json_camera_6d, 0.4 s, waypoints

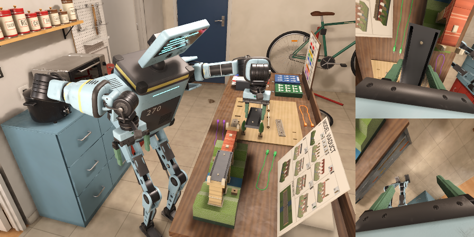R -161 133 960, 5 88 48, -74 35 -57, 110. L 350 -11 1181, 5 88 48, -92 -14 35, 60. Base. Camera 788, -5 -88 -48
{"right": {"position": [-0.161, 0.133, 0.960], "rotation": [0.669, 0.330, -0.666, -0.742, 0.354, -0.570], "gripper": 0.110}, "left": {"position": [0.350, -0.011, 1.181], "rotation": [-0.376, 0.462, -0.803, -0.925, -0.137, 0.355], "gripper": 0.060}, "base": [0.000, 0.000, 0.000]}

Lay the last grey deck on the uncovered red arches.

{"right": {"position": [-0.162, 0.135, 0.961], "rotation": [0.669, 0.332, -0.665, -0.742, 0.354, -0.569], "gripper": 0.110}, "left": {"position": [0.266, 0.027, 1.071], "rotation": [-0.335, 0.471, -0.816, -0.941, -0.116, 0.319], "gripper": 0.050}, "base": [0.000, 0.000, 0.000]}
